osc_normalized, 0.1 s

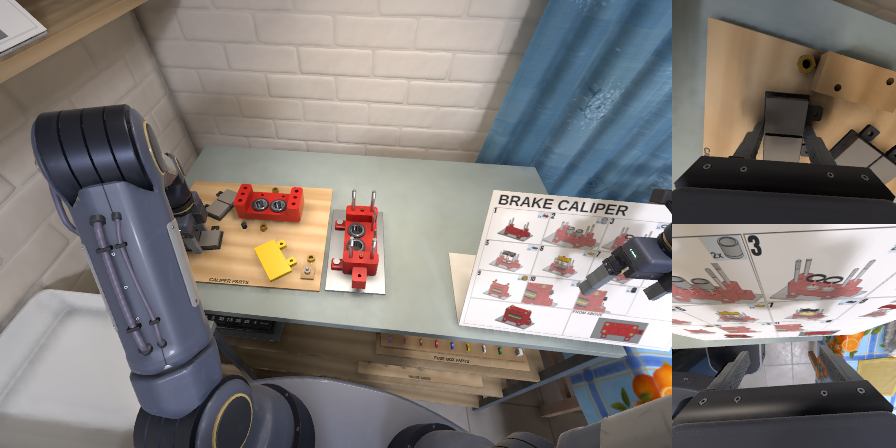R 382 -420 991, 0 0 -100, 12 -99 0, 100. L 428 456 841, 0 0 -100, 96 29 0, 57. Base. Head 12 50. Camera 48 16 1461, 62 13 -77, 20 -98 0

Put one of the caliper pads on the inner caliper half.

[0.000, 0.000, 0.000, 0.000, 0.000, 0.000, -0.82, 0.000, 0.000, 0.000, 0.000, 0.000, 0.000, 0.16, 0.000, 0.000, 0.000, 0.000, 0.000]
